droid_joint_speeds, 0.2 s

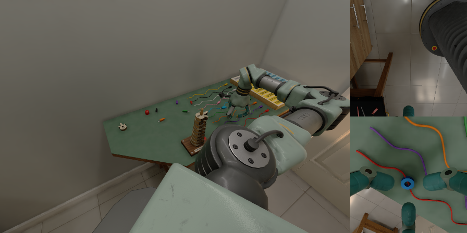R joints 102 125 -106 89 -128 101 -136, 69 -714 73, 0 1 -100, -35 -94 0, 38, tips 0 -27 133, 23 13 133, -23 14 133. L joints 125 54 -94 125 -101 121 -59, 348 239 340, 0 0 -100, 0 -100 0, 142, tips 0 82 147, 71 -41 147, -71 -41 147. Torso joints 326. Base. Head -60 44. Camera 64 -73 604, 36 -62 -70, -87 -50 0

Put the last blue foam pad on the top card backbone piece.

[0.07, 0.20, -0.13, -0.06, 0.00, -0.14, -0.16, 0.74, 0.000, 0.000, 0.000, 0.000, 0.000, 0.000, 0.000, 0.000, 0.000, -0.01, 0.00, 0.00, 0.00, 0.00, 0.00, 0.00, 0.00, 0.000, 0.000, 0.000, 0.000, 0.000, 0.000, 0.000, 0.000, 0.000, 0.001, 0.000, 0.000, 0.00, 0.00, 0.00]
